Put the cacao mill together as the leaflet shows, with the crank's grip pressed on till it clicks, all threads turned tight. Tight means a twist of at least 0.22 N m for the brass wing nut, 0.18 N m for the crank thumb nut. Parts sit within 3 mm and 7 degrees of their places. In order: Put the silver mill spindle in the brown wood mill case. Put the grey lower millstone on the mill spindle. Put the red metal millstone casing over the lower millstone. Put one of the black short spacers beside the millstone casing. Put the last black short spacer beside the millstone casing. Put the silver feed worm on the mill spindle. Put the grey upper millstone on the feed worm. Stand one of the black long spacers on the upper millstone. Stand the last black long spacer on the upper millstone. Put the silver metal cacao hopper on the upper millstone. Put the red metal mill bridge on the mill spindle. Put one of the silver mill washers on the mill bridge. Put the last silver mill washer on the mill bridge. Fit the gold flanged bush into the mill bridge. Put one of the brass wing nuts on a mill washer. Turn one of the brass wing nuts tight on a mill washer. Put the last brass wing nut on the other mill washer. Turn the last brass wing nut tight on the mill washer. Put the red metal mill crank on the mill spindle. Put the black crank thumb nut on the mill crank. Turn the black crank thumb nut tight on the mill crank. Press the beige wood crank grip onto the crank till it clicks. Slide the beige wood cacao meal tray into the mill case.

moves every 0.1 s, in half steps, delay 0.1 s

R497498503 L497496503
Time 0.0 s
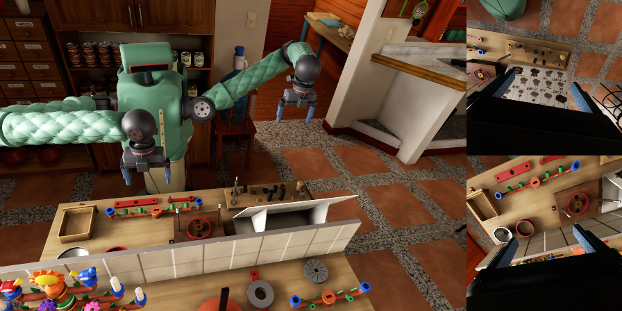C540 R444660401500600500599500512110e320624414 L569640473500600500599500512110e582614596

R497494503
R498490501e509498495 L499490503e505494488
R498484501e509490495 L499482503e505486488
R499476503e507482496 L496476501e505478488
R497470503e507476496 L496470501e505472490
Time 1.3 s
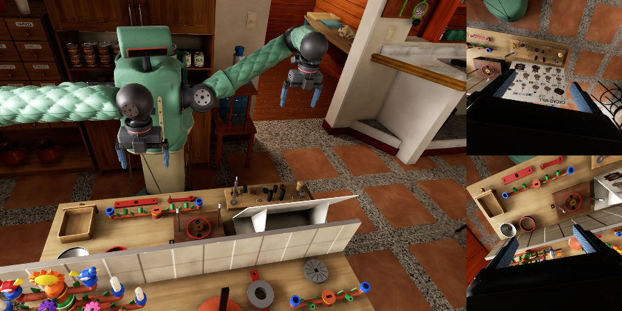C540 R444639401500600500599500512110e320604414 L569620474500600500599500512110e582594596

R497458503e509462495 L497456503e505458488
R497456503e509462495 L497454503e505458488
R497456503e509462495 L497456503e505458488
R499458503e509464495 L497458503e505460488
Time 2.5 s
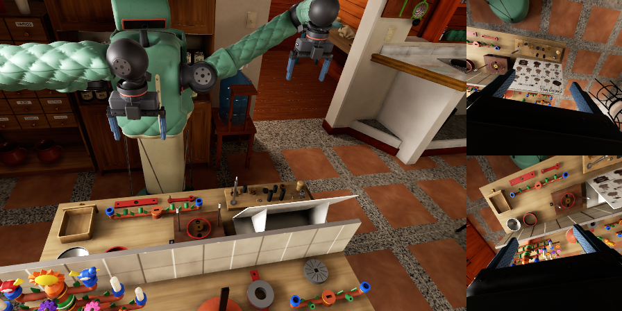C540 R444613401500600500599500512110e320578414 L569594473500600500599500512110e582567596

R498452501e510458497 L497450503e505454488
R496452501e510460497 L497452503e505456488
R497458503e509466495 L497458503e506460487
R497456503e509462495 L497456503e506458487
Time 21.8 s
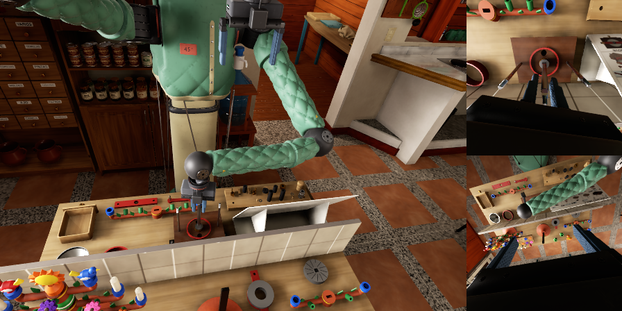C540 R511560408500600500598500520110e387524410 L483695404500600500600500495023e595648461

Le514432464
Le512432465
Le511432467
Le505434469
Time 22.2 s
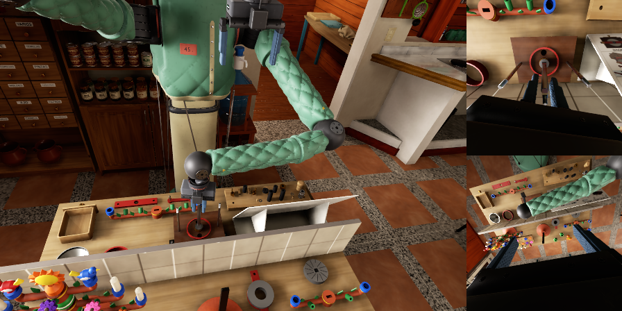C540 R511560408500600500598500520110e387524410 L483695404501600500600499495023e598633454

Le502430468
Le498432469
Le497430470
Le493430471
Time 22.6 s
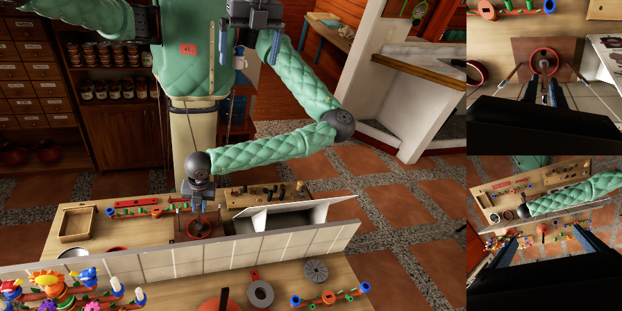C540 R511560408500600500598500520110e387524410 L483695404500600500600500495023e599618448

Le491430471
Le487432473
Le483430472
Le479432473
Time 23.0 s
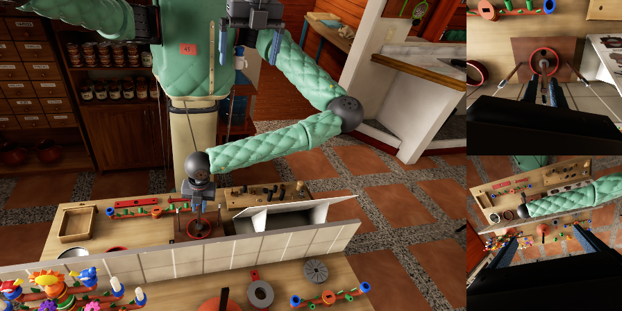C540 R511560408500600500598500520110e387524410 L483695404500600500600500495023e597603442

Le478434476
Le474436477
Le477452482
hold
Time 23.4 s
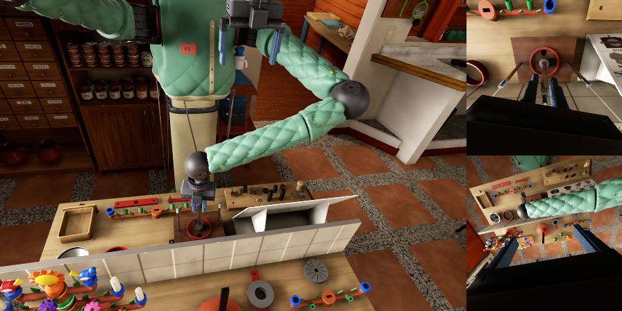C540 R511560408500600500598500520110e387523410 L483695404500600500600500495023e593588438

hold
hold
hold
hold
L499472503e502488499
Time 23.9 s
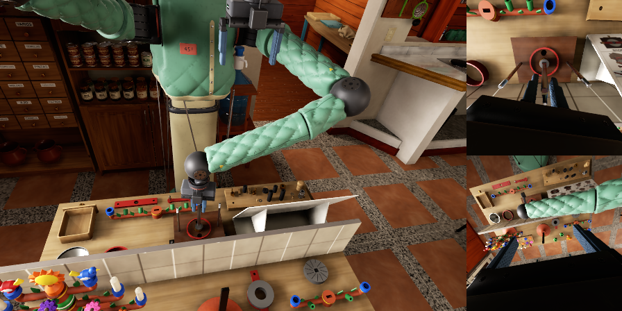C540 R511560408500600500598500520110e387523410 L483695404500600500600500495023e593588438

R497500503500502500500 L499446503e502472499
R485514500502512499500 L499424503e507464502
R472532498504524501500 L501424502e511466501
R463550495506534500500 L506436486502502499500e507472502
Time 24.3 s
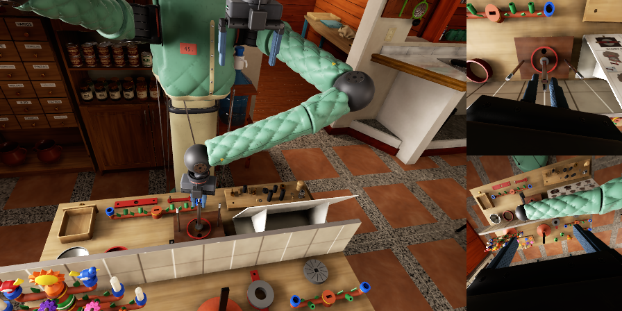C540 R510562407500600501599500515110e384525410 L483684404500600500600500495023e595580438

R462556493508540499500 L514454466506506500500
R460568492510548499500 L525478448508510499500
R455584491512556498500e448548496 L535494432510514499540
R453586492511560496500 L547514418514518498540
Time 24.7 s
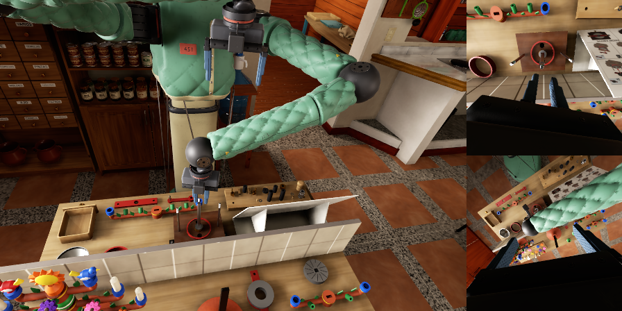C540 R501576406502600508599500483110e374532410 L487677395501600504599500490023e596577439

R451586492511562496500e466534500 L559528408516520497540e477532488
R451588492511562494500e436558504 L571536406518524496540e470536484
R451588492510562493500e430566505 L583534404519526494538e464540480
R449590491510562491500e430570510 L593538411521528493500e462548479
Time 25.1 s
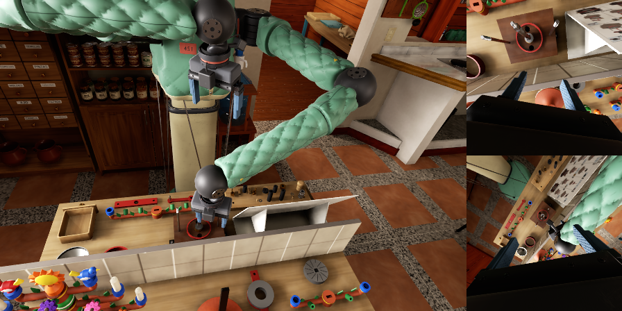C540 R492595403510599513582500443110e359542412 L500683376504599516597500474085e592583437

R452586488508562491500e433556515 L603536417520530491500e453542479
R455586489507560489500e436558516 L613540432520532489500e455544479
R456590489507562489500e435560521 L625544445521534487500e453546484
R456588487505562490500e438556522 L633544462521534487500e459544484
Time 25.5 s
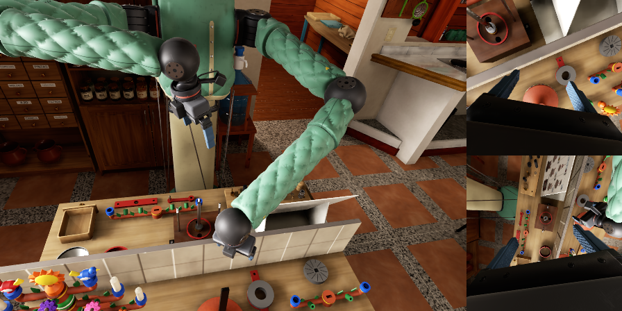C540 R481613400522597512549500413110e343552417 L521692359515594530589500454095e586589435

R456588487503562489500e441556525 L636548478520532485500e465546490
R453586486502562487500e441554527 L641548495520532483500e474542491
R453588486502562487500 L642548511517532482500e484536497
R453586484500562487500 L640548524515530482500
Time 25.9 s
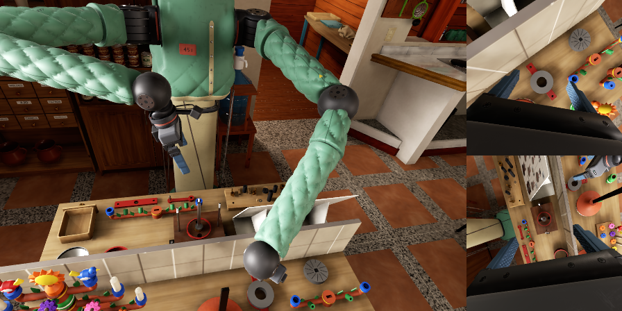C540 R471633396534594502506500400110e329561424 L549702355532587538576501435095e586594435

R453586484498560488500 L636550536513530483500
R453588484496560489500 L635554547513528483500e518536515
R452588482494562489500 L626556554512526484500e526546521
R450588480494564489500 L614562554510522484500e525560526
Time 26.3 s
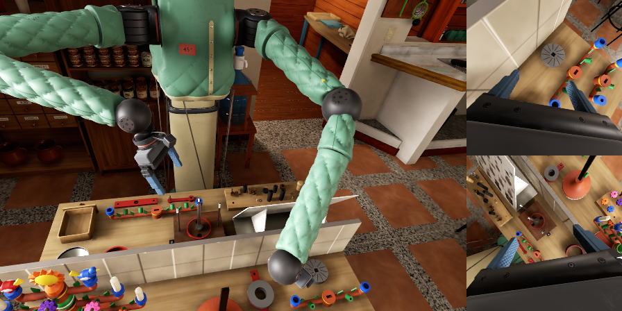C540 R461651392539591485464500407110e319572431 L577713362549578539561500421095e594598440

R447586479493562490500 L592568550506518487500
R446588482491562492500 L570556541505514490500
R443590480491564492500e490570514 L550542532504510492500e499550511
R445588480489562493500e498570507 L529530520e498552513
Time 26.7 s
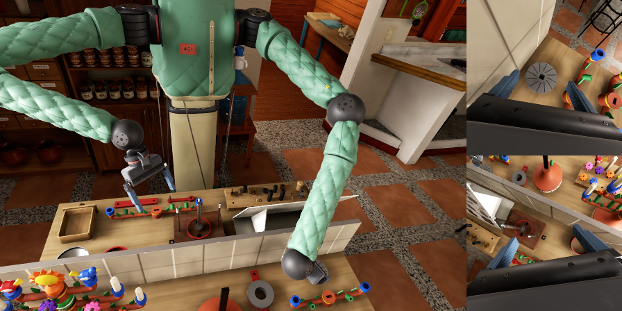C540 R450670388534587464427500432110e314586437 L594726372560572536551500414095e600606445

R443588480489562493500e504572505 L519526513501502497500e488550508
R444588482488562495500e509572501 L511514507
R442586483486564496500e518572496
R440590483487564498500e525574492
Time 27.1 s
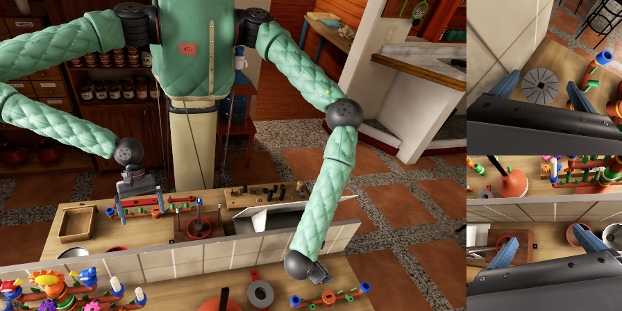C540 R438689383518582446405500469110e314600439 L598730374561570536550500414095e601611447

R441588485487564500500e530576490
R441584485488562502500e537572486
R441584487486562502500e543568482
R444584489487558504500e549558476
